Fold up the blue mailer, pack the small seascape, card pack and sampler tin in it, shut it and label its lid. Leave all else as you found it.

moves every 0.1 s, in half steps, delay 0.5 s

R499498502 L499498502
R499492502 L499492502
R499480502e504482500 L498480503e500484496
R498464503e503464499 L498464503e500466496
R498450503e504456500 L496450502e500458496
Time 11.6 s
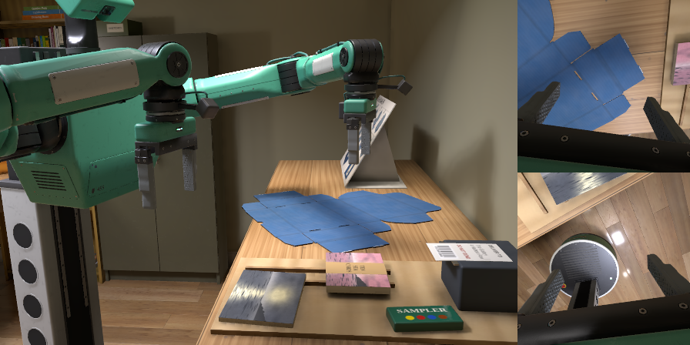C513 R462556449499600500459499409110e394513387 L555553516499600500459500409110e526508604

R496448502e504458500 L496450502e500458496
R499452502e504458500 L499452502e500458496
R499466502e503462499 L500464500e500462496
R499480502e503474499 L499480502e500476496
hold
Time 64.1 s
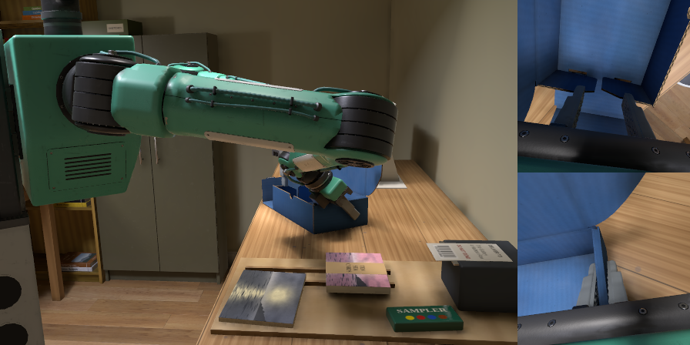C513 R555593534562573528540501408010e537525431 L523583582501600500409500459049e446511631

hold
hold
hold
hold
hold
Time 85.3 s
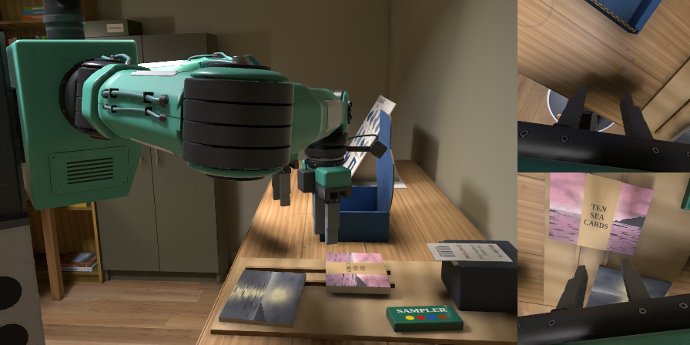C513 R527576452500600500525500403043e494513365 L511576512501600500526500403044e470506594

B501512432
B501512431
B501512432
B500511439
B500509449
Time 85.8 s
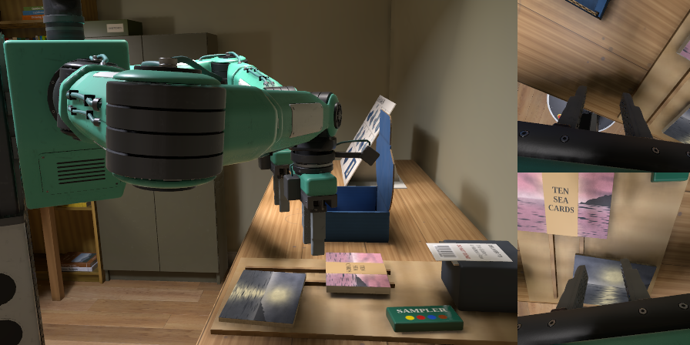C513 R518576438500600500512500401043e475513356 L511576499501600500513500401044e481506586

B501506461
B501504475
R499498502500498500500
hold
hold
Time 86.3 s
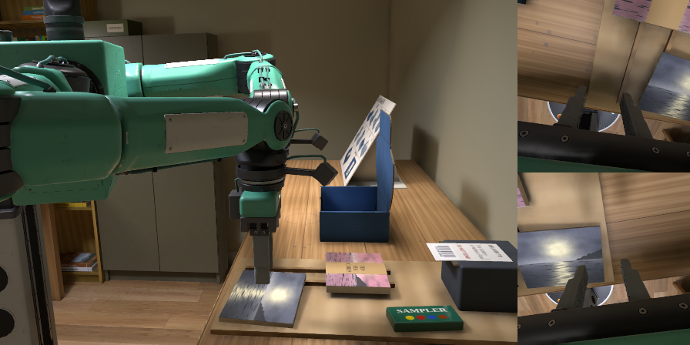C513 R497576414499600500487500401043e435513346 L505576475501600500488500401044e499506567

hold
R499504502 L500504500
R508534502 L511530497500502500500
R515566502500502500500 L521558496
R515572502 L521566496500502500500
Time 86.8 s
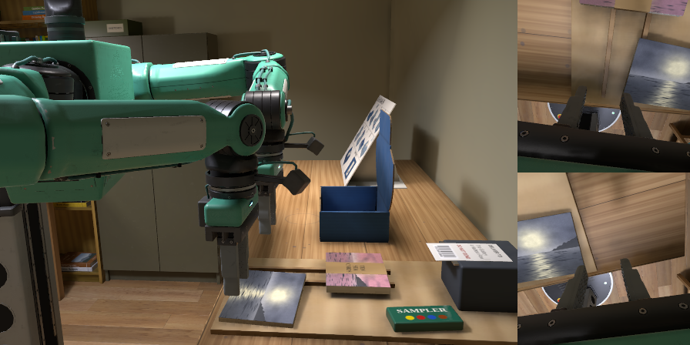C513 R490576408500600500480500402043e422513345 L503576468501600500480500402044e504506560

R511564502499502497500 L513560498
R503552502 L503548499
R499540502 L498536499e498522492
R500522507500500500500 L496520495e498508487
R502506513 L496506491
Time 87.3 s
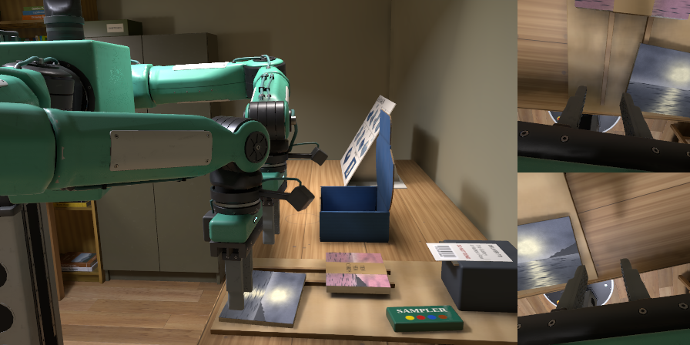C513 R492584408499600500479500402043e425514345 L505583468500600500479500402044e504510559

R501500517 L496498491
R500500516 L496498491
R500500512
hold
hold
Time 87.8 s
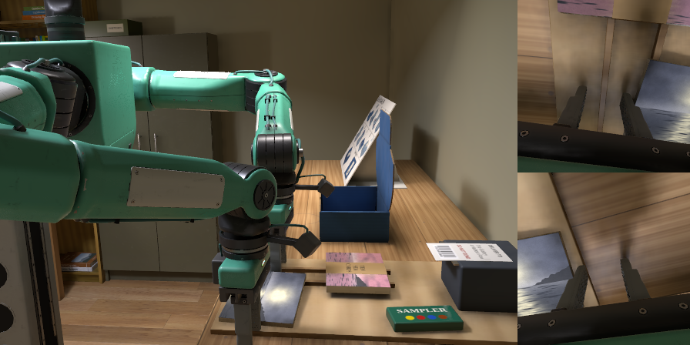C513 R493597408500600500479500402042e429517346 L507595466500600500479500402044e503517556

R498484511 L496484495
R501466517 L498468496
R510444534 L503450514
R521428554503498499500 L513436538497500501500
R530426571e567496517 L521432554
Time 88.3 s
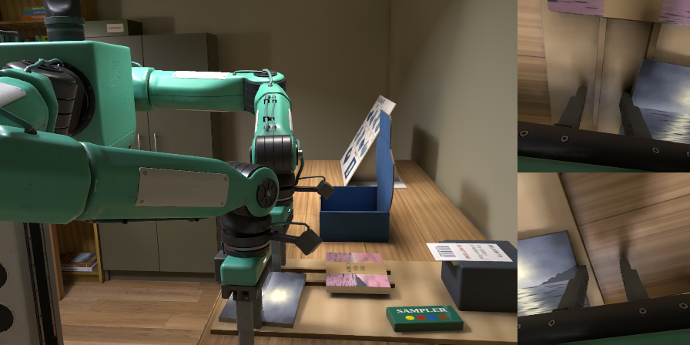C513 R494597410500600499478499402041e431517347 L507595465501600501479501402043e503518555

R534434580503496499500 L526440562496498502500
R540450589 L532456572e500472570
R544468598 L535474581497498501500
R548482607504496498500 L538486588497496501500
R549490610 L539492591
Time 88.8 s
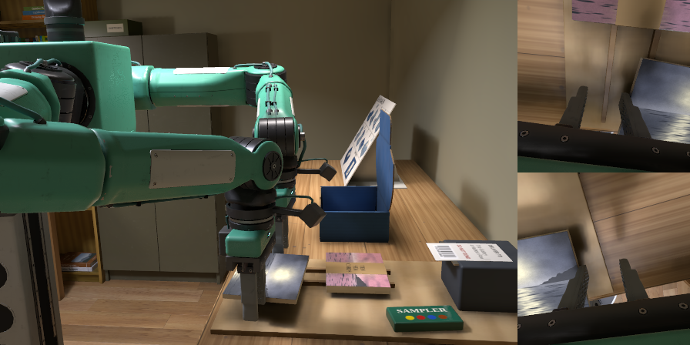C513 R497585417500600499479499402041e439517349 L510584471501600501479502402042e504510564

R549490610504496498500e603508570 L538494592497498501500
R549490610504496498500e598500577 L540494593497498501500
R549492610505496499500 L539494591496498502500
R549492610505496499500 L541494592496498502500e478498568
R549490610504496498500 L540492589497498501500
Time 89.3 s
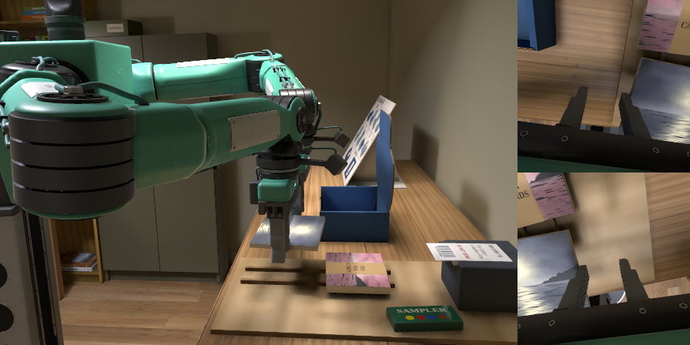C513 R508577437499600498480498402040e461518358 L520576492501600501481502402041e503506582

R549492610504496498500 L540492589497496501500
R549492610504496498500 L539494591
R549492610504496498500 L539494591496498500500
R549492610 L542494590e473500549
R547492609507496497500 L542494590498498499500
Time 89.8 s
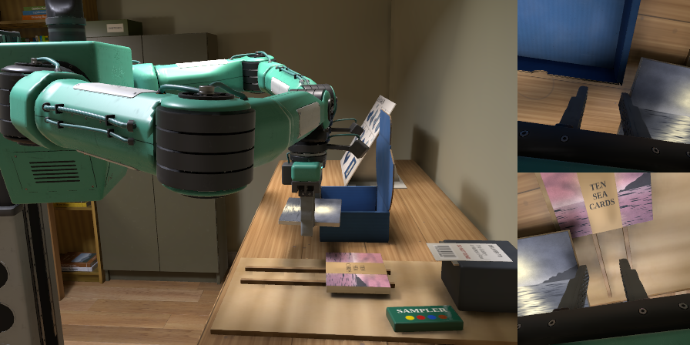C513 R521576464499600498483498401040e487520379 L532576520500600501484501401041e498505604

R547492609 L541494587498496499500
R544492603505496499500 L538494581
R526492569 L523494548
hold
R498494508
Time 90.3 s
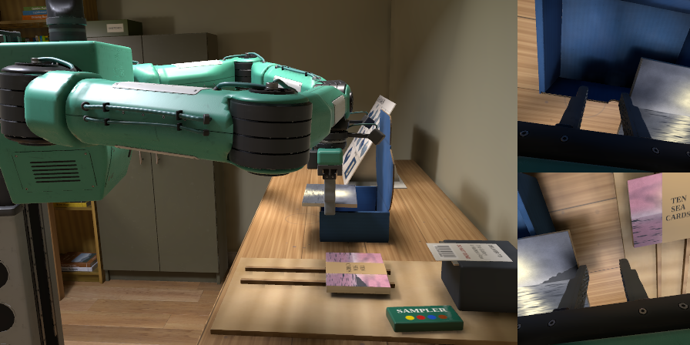C513 R537576494499600497486497401041e505520411 L545575550500600501486501401041e488505623

hold
hold
hold
hold
hold
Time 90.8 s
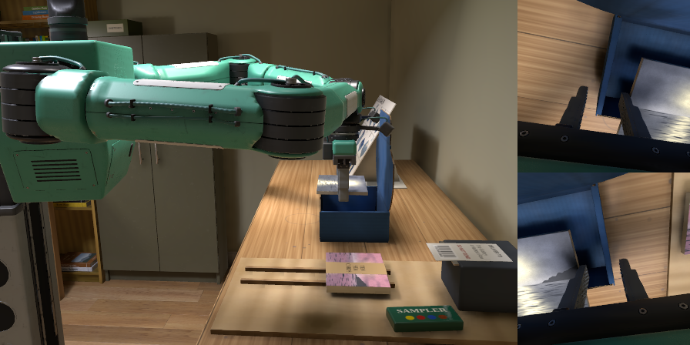C513 R544575510499600498487498401040e509520424 L552575566500600501488501401041e485506628

hold
R521510508 L522510483
R543526507 L543526482497502501500
R535544507504500500500 L535544481e523522465
R515554509 L515556483
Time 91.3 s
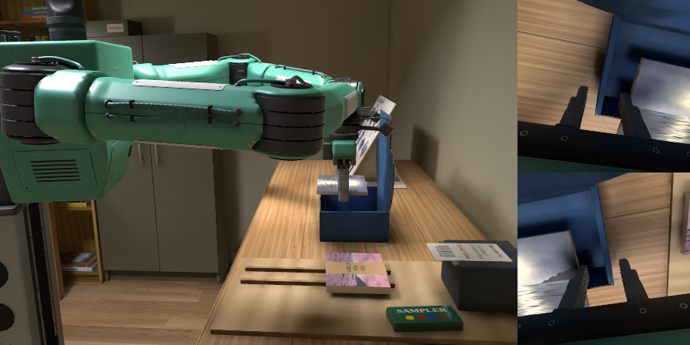C513 R544575510499600498487498401040e509520424 L552575566501600502488502401041e485506628

R501556510504500498500 L502558485496502500500
R497556510 L495558485
R498548511 L495552485
R500538512 L497542486
R498526511 L496530484
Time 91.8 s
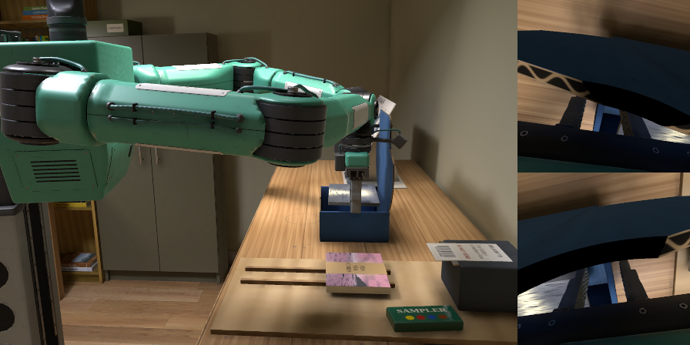C513 R551585509499600498487498401040e509524427 L560584565500600502488502401041e489511623

R497516510 L493518484
R497506510 L495508485
hold
hold
R496490500 L498492496e502494497
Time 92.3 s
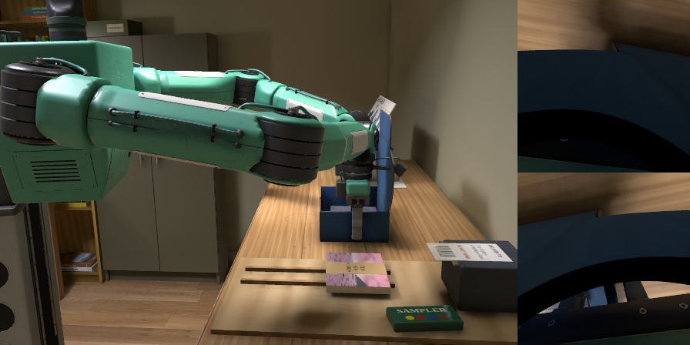C513 R551598509499600498487498401040e508531428 L560597565500600502487502401041e490518621

R493478491 L498478503
R496440491 L498438503
R494406494 L495404504
R481394496 L481394505
R468404488 L466404498e487454518
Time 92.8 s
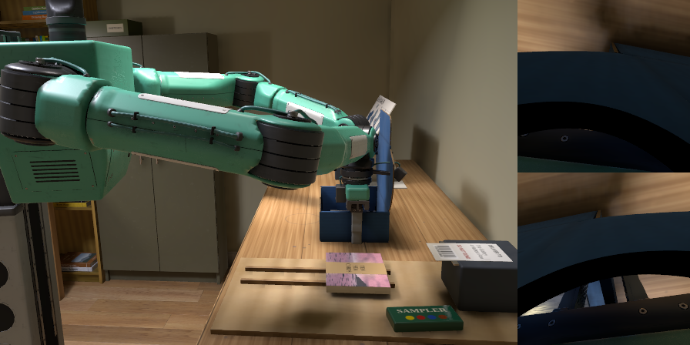C513 R551599509500600498487498401041e508531428 L560598565500600501487501401042e490519621

R461438451 L462438459e500464496
R462472412 L462474412e520484466
R468496386 L467496383e538502439
R474502375 L472502374e541502427
R475506378500500500500 L472506379e540502421
